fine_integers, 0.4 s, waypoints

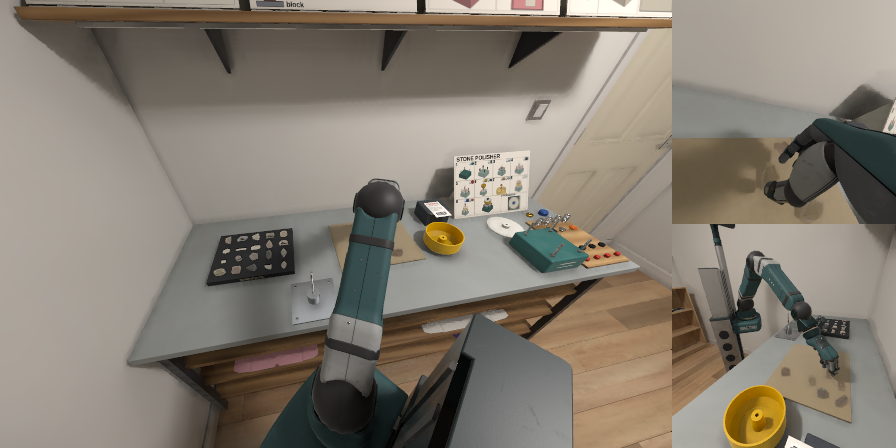R 352 -619 806, 20 3 -98, 14 -99 0, 19, tips 15 24 125, 15 71 126, 6 44 74. Base. Head -51 39. Camera -6 106 1443, 49 -60 -63, -78 -63 0
35158,-61919,80565,-31044,-2251,-3136,1854,1490,2357,12460,1523,7052,12602,642,4371,7374,0,0,0,-8914,6805

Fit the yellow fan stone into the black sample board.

34952,-61595,80275,-30682,3228,-8588,1866,1507,2315,12465,1514,7058,12598,632,4373,7341,-1,-2,0,-8897,6809
